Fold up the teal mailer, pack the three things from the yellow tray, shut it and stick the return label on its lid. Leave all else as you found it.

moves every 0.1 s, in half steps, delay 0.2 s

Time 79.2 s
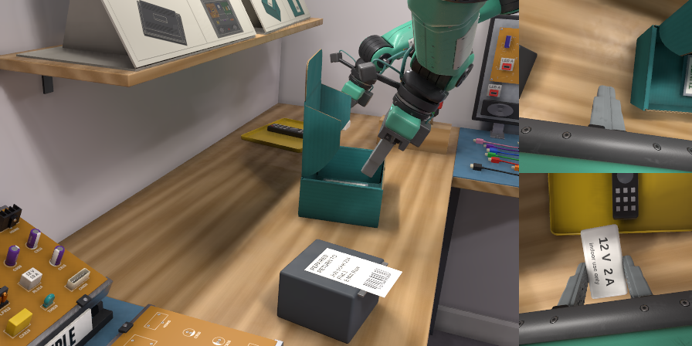C521 R554597599463591517540500592044e657509605 L547579465461591517531495595000e545491375

R547478374500488500500
R545480373498488499500
R539480372498490499500
R533480370500490500500e462504496
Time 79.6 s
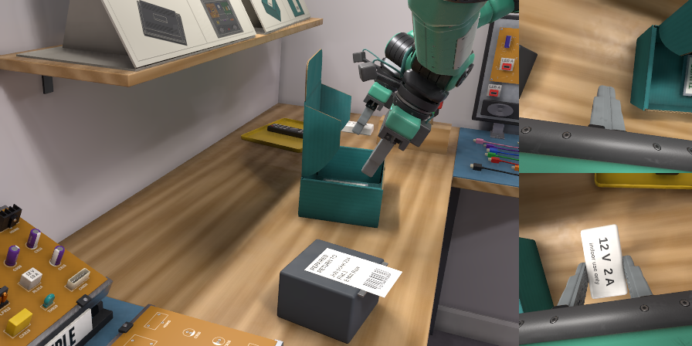C521 R565592573461591514533499594044e662508606 L547579465461591517531495595000e545491375

R519482368500492500500
R499484368500494500500
R473490371
R451492376
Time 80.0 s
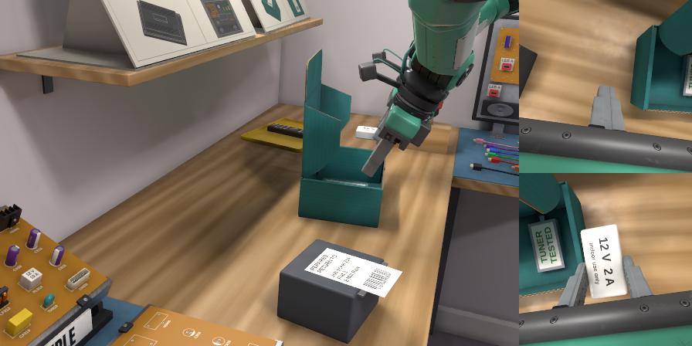C521 R570588547461591511527500596044e655509605 L547579465461591517531495595000e545491375

R435496382e365522445
R426496387499498502500e370516434
R421498394e378514425
R423498403
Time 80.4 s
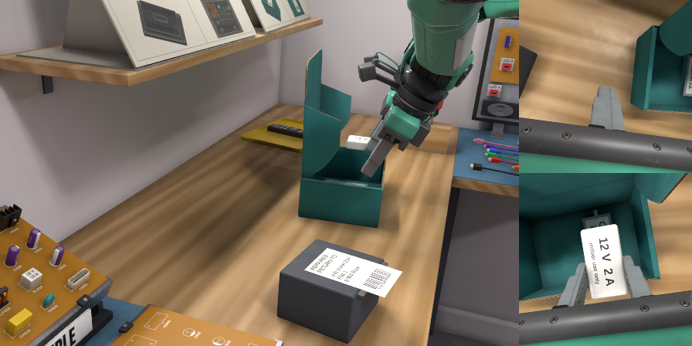C521 R559587522461591511526500597044e629515596 L547579465461591517531495595000e545491375

R451498438
R482498476
hold
hold
